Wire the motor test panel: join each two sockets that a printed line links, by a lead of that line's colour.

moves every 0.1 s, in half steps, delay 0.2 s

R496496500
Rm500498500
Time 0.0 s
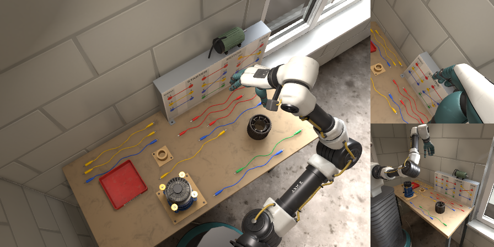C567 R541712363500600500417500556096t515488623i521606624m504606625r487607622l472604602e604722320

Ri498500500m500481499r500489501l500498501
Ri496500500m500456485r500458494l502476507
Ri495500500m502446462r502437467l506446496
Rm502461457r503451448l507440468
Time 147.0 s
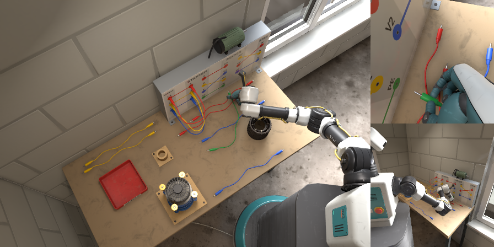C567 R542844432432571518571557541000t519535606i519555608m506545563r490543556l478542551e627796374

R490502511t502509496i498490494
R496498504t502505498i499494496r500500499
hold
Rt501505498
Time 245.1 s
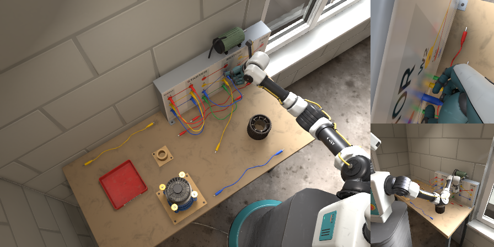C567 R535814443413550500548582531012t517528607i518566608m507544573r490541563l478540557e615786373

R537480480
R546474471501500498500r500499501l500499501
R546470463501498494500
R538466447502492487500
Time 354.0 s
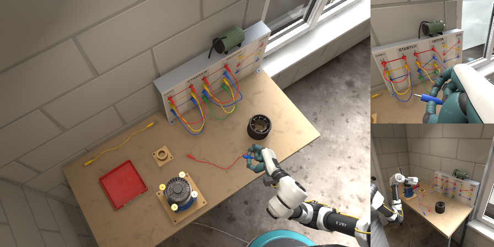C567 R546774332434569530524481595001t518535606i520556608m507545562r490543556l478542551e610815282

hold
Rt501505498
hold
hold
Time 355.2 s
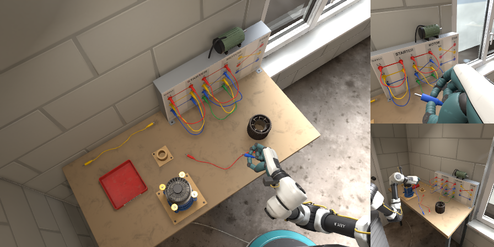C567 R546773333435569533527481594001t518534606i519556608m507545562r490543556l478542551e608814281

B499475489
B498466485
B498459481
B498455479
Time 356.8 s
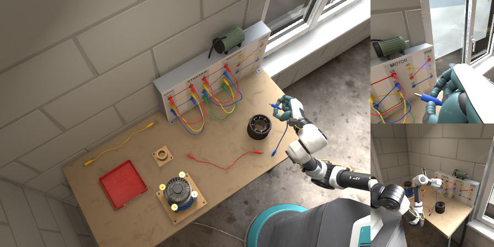C567 R578772384441569542540480589001t518534606i519556608m507545562r490543556l478542551e631814324

B503452479
B503454479
B503459481
B502467484
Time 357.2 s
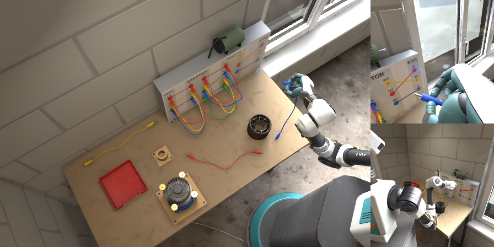C567 R593773410443569545546481587001t518534606i519556608m507545562r490543556l478542551e641814343

B502476488
Rt500505497i501496498 B501487494
hold
hold
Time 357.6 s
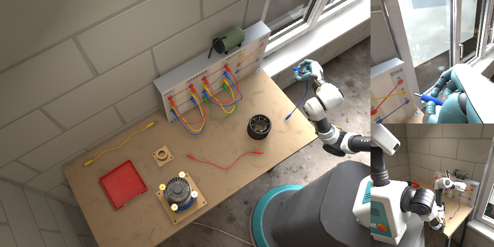C567 R604773424445569547549481585001t518534606i519556608m507545562r490543556l478542551e648814356

hold
hold
hold
hold
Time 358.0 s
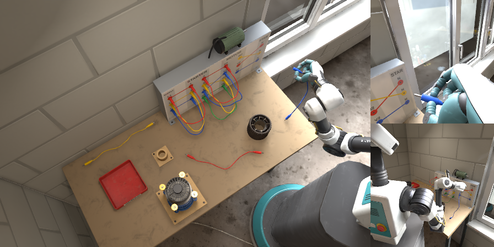C567 R603772422445569548549480585001t518534606i519556608m507545562r490543556l478542551e649814357

hold
hold
hold
R495506502496500503500
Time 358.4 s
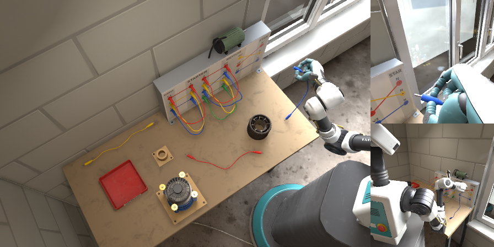C567 R604773424445569548549481585001t518534606i519556608m507545562r490543556l478542551e650814358

R490520511490502506500
R481542524479504514500
R474558534470504519500
R465574543461506523500
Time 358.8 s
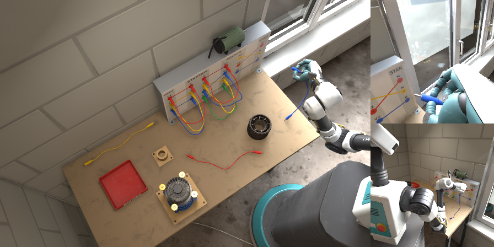C567 R602776425443569545551486585001t518534606i519556608m507545562r490543556l478542551e652814359

R462584548455508527500t501506497i501494497
R464588549454510529500t501507496i501493496
R468588551453512530500t501509496i501492496
R476584548454514529500t501510495i502491495
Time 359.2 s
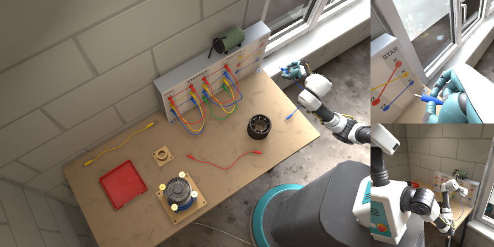C567 R594792434433569528554519582001t518535606i519556608m507545562r490543556l478542551e661812369

R482580549453516526500t501511495i502490495
R486580549453518526500t501511494i502490494
R489578548454518524500
R491574549457518523500
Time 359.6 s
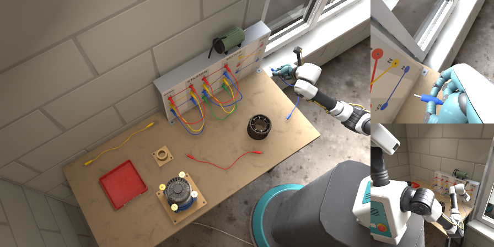C567 R589810444423562514555554564001t518535606i520556608m507545562r490543556l478542551e670806379

R488566550462516521500
R483552547471512517500
R478538545480508512500
R475522541490506506500
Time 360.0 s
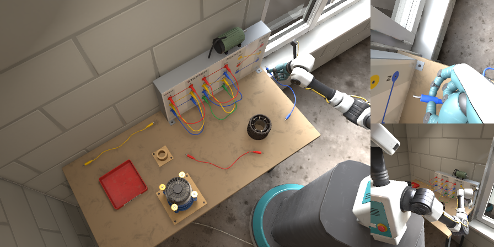C567 R587825454415552508551577538001t517535606i522556608m507545562r490543556l478542551e672801385

R477512533496502503500
R482504522
R489500512t503510495i499491495
R496496504t502506497i498494497
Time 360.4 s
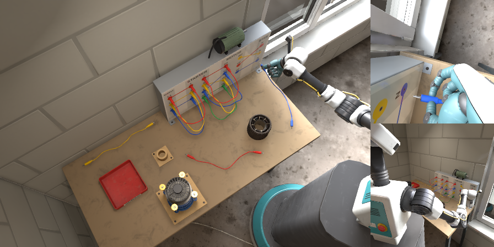C567 R582830463413549506549582530001t517535606i522556608m507545562r490543556l478542551e662798387

R500496500t502505497i498495497
Ri499496498
hold
R501496498500502500500
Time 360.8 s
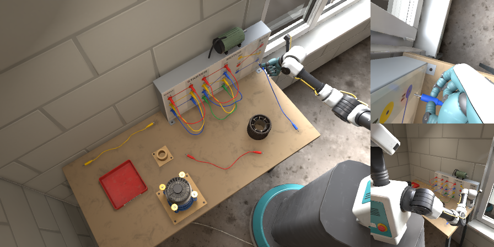C567 R581831464413549506549582531001t519535606i519556608m507545562r490543556l478542551e659797387

hold
hold
R500492500
R500490504498502499500
R499490506
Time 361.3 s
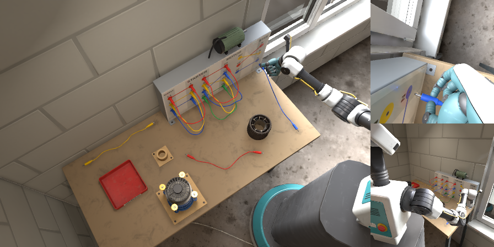C567 R581831464413549507549582530001t519535606i519556608m507545562r490543556l478542551e658797387

R497494505
R496496504
R495494506
R499492506
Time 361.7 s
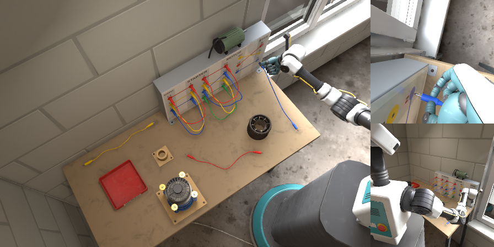C567 R580830466414550507550582529001t519535606i519556608m507545562r490543556l478542551e656795388

R502492505
hold
R502494501
Rt500505498i501494497
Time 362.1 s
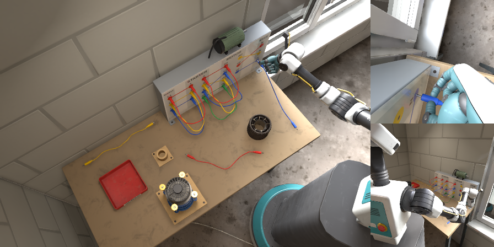C567 R580830468414550507550582529001t519535606i519556608m507545562r490543556l478542551e655794389

hold
Rt500506497i501493496
R498496499502502501500t501509496i502491495m500500501l500500501
R497496501502506501500t502515492i503486491r500499501
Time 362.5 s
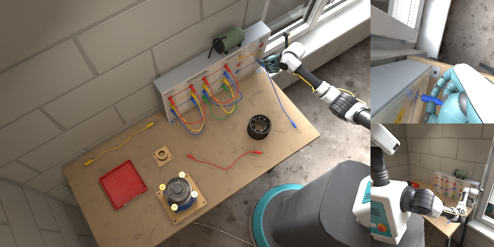C567 R580829468414550507550582529001t518535606i519556608m507545562r490543556l478542551e655794389

R496496504t503520488i504482487
R493494510t503522486i504479484
R492494512t504524484i506477482r500501499
R491492513t504526481i506475479m500500499l501500499
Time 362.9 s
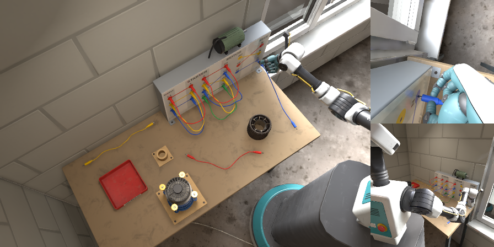C567 R580829469414549510550582528000t518535606i519556608m507545563r490542557l478542551e654794389

R490492515
R490492515
R491492513
hold
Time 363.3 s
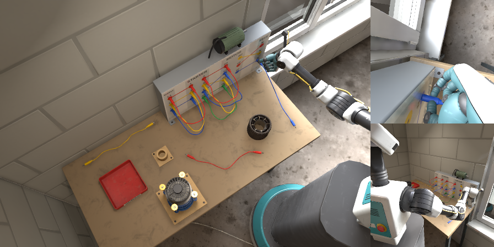C567 R578829470414550510550582528000t517536605i518557608m507545563r490543556l478542551e650792389

R495494511
R498496504
R499498502
hold
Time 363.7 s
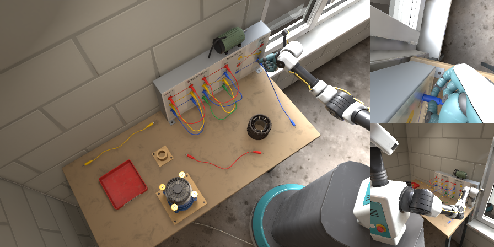C567 R578829470414550510550582528000t516537605i518557608m507545562r490543556l478542551e650791389

hold
Rt504520487i505479485
R499496502t501507496i501492496
Rt500499500i500501500
Rt500497500i500503500
R498496499t500495500i499505500
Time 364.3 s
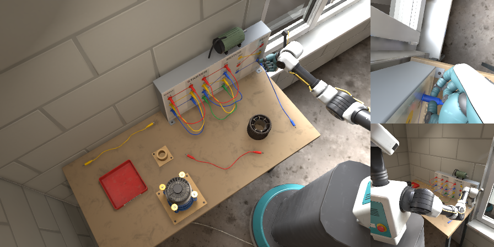C567 R578829470414549510550582528000t516536606i518557609m507545562r490543556l478542551e651792389

Rt501491501i499509499m500499505r500498503l500499503
Ri499507499m500498507r500499503
Rt502498501i500503500m500498507r500498506l501498506
R503496495t501501500m500500506r500499504l500499503
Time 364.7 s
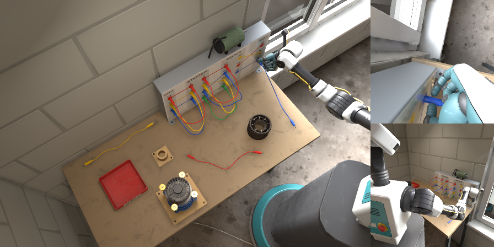C567 R578829471414549510550582528009t516530606i518562608m507545564r490543557l478541551e651792389

Rm500500505
R503496495r500500502l500500502
R503496495r500500502
Rr500500502
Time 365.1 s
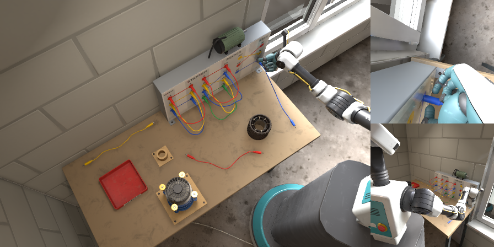C567 R578829471414549510550582528012t517528606i518565608m507543573r490541562l478540556e651792389

Rr500500502l501500502
hold
hold
Rr500499501
hold
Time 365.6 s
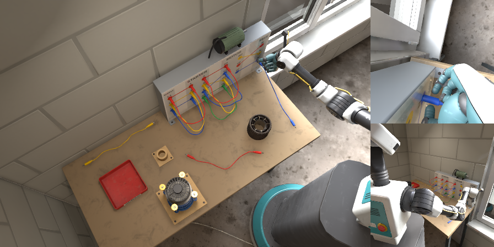C567 R578829471414549510550582528011t517528606i518565608m507543574r490541565l479539559e651792389

R504496497
hold
hold
R502494496
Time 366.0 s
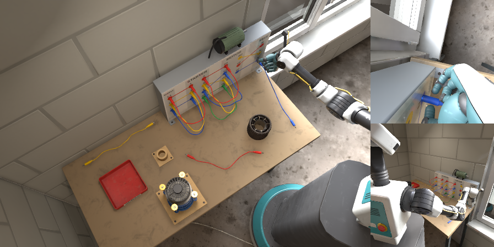C567 R579829471414549510550582528011t517528606i518565608m507543574r490540566l479539559e651792389

hold
hold
R506494492
R514490489
R529486483
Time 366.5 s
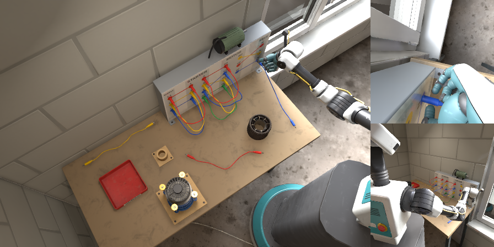C567 R579829471414549510550582528011t517528606i518565608m507543574r490540566l479539559e652792389

R539478480
R547474468500498500500
R550466458500494500500
R549462446498486499500
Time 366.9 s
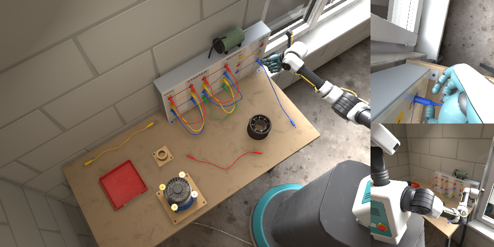C567 R584827468414549510550582528011t517528606i518565608m507543574r490540566l479539559e660795389

R545458437499478497500
R532464436502468496500
R523470437504458496500
R510482445506450496500
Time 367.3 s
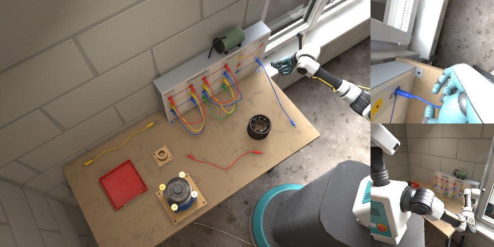C567 R594821458414550503549581532011t517528606i518565608m507543574r490540566l479539559e680793392

R503492454510446498500
R498498459512444499500
R497500461514444498500
R497500461514444498500
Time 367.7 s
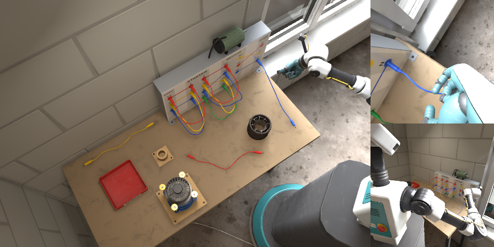C567 R597817446418553478537578550011t517528606i518565608m507543574r490540566l479539559e692786395

R497500461513444500500
R499502462513444502500
R501504462514444503500
R503508463515444505500
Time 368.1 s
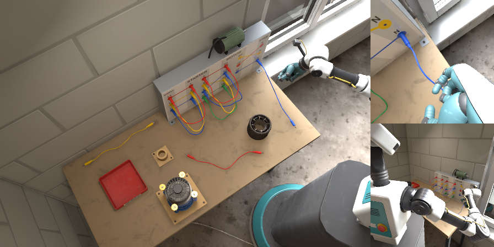C567 R597818437432557453514572568011t517528606i518565608m507543574r490540566l479539559e694784396

R505508464515446510500
R506510465514446512500
R506510465514446512500
R505510467516444513500
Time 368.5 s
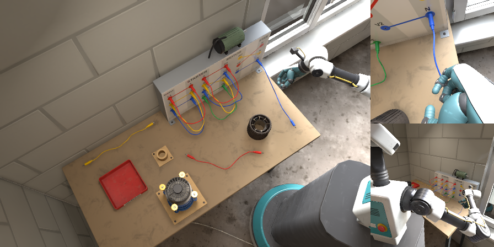C567 R598820429452560436483565574011t517528606i518565608m507543574r490540566l479539559e695784396

R504510466516444513500
R505510464516446513500
R507512463513446513500
R511514465515446514500
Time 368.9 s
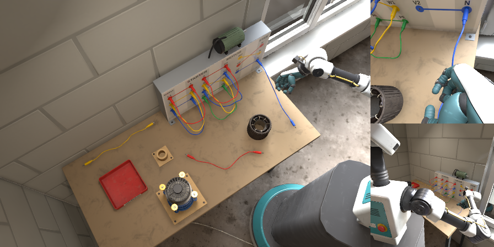C567 R601823423473564428450554568011t517528606i518565608m507543574r490540566l479539559e695784395

R512518468515448519500
R514522467515450523500
R519526467516452526500
R522526466516452526500
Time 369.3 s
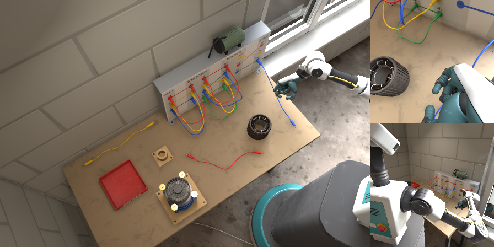C567 R603827416493570429423541548011t517528606i518565608m507543574r490540566l479539559e694786394

R522528466515452528500
R522528466515452528500
R521528468513454527500
R521532468513460522500
